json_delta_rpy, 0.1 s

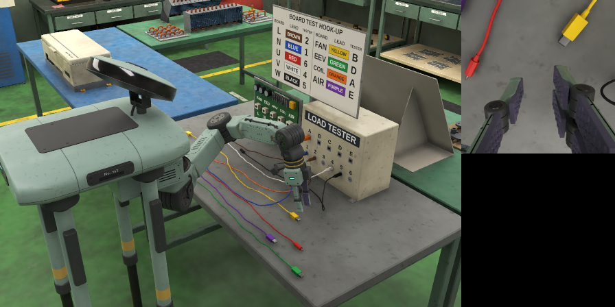R 591 -207 950, 11 -16 -98, 84 55 1, 30. Base. Camera -327 -1225 1900, 47 74 -49, 84 -54 -2

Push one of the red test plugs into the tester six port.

{"arm": {"position": {"x": -16.6, "y": -13.9, "z": -3.6}, "rotation": {"roll": 0.0, "pitch": 0.0, "yaw": -5.6}}}
